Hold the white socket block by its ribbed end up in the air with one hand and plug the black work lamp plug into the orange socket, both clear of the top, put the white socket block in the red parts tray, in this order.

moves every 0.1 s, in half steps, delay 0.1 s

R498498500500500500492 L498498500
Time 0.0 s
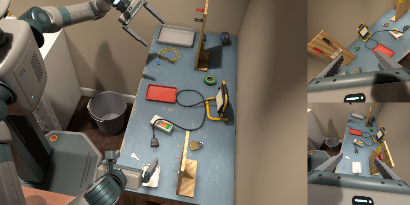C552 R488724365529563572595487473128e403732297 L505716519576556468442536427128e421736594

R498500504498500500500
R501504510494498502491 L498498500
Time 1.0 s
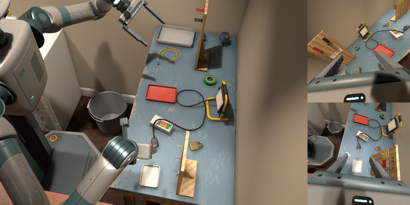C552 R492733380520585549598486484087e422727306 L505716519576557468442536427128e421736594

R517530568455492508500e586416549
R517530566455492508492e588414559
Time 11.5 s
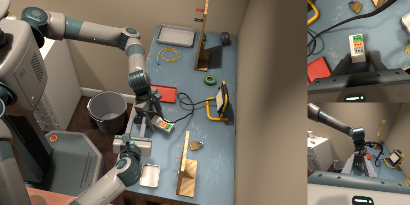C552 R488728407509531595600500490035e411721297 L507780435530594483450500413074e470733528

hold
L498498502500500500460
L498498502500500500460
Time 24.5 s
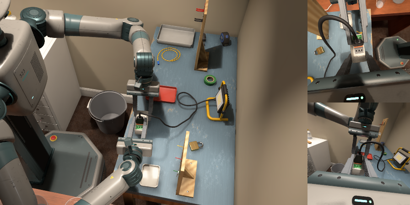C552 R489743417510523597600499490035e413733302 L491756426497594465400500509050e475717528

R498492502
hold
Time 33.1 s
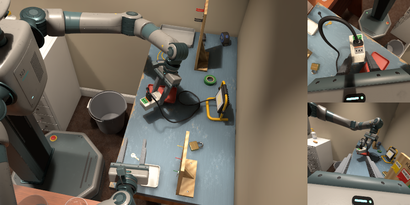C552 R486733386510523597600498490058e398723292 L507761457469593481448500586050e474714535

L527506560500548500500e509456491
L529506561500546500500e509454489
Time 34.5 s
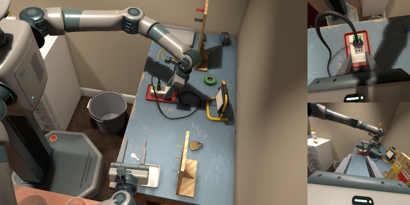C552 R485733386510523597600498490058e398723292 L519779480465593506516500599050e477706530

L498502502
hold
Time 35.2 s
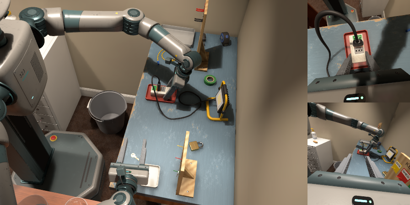C552 R485733386510523597600498490058e399723292 L519779480464593506517500599052e477706529

L498500502
hold
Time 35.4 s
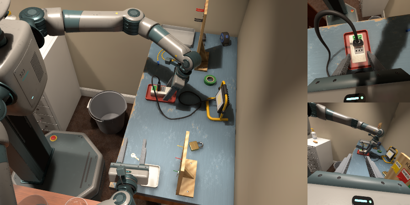C552 R485733386510523597600498490058e399723292 L519779480465593506517500599067e477706529

L498494502
L500486502
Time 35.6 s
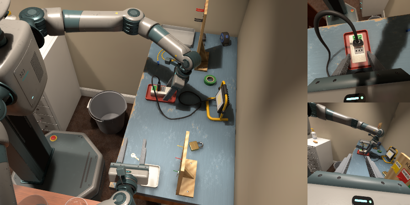C552 R485733386510523597600498490058e399723292 L519779480465593506517500599067e477706529

L502472502
L506454500
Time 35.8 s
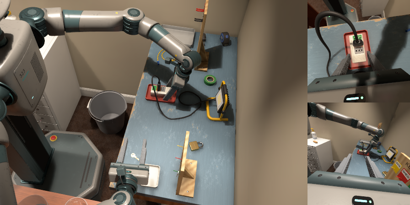C552 R486733386510523597600498490058e399723292 L519778480465593506517500599067e477706529

L504434502
L498410502
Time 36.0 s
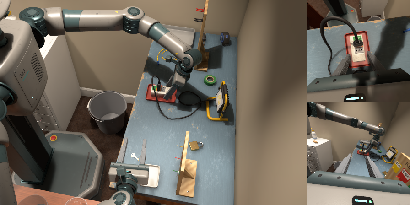C552 R486733386510523597600498490058e399723292 L520774480465593506517500599067e477704529

L488394505500500500528e501434510
L479384506e497412516
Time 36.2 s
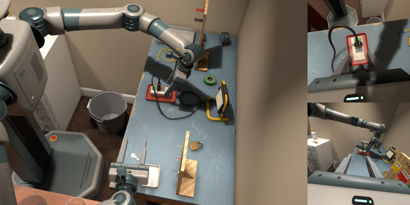C552 R486733386510523597600498490058e398723292 L520767480465593506517500599067e477701530

L473388508e497406514
L471396508e493410513
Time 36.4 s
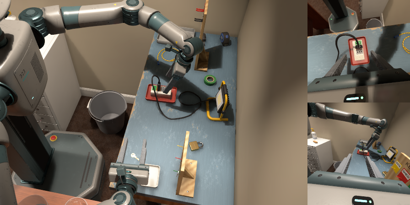C552 R486733386510523597600498490058e399723292 L518758480465594506517500599095e477694532

L475416508e491432511
L481438507e494456505
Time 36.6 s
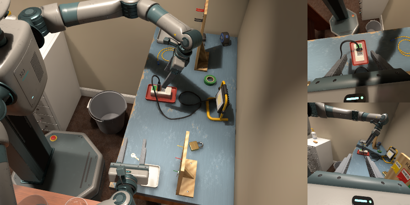C552 R485733386510523597600498490058e398723292 L516749480465594506517500599095e476686534

L488462503
L492482503
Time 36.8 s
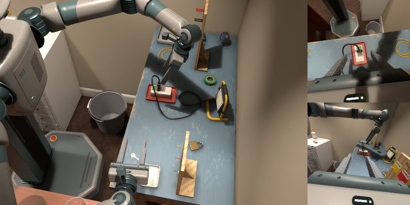C552 R485733386510523597600498490058e399723292 L514744481465594506517500599095e475680535

hold
hold
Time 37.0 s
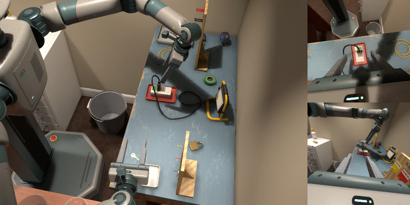C552 R486733386510523597600498490058e399723292 L514743481465593506517500599095e475680535

hold
L498498502
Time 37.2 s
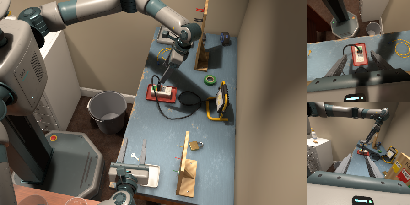C552 R486733386510523597600498490058e399723292 L514743481465593506517500599095e475680535

hold
hold
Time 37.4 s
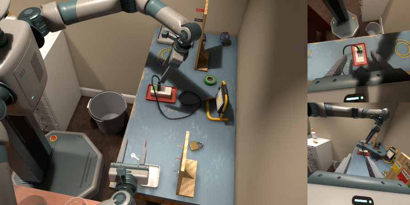C552 R485733386510523597600498490058e399723292 L514743481465593506517500599095e475680535

hold
hold
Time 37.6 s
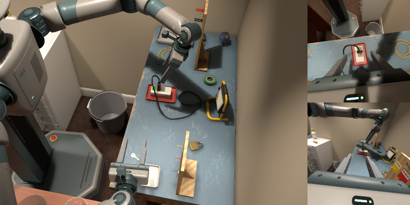C552 R486733386510523597600498490058e399723292 L514743481465593506517500599095e475680535

hold
hold
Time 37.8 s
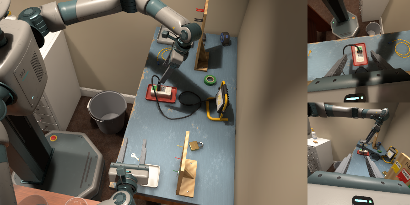C552 R485733386510523597600498490058e399723292 L514743481465593506517500599095e475680535

done
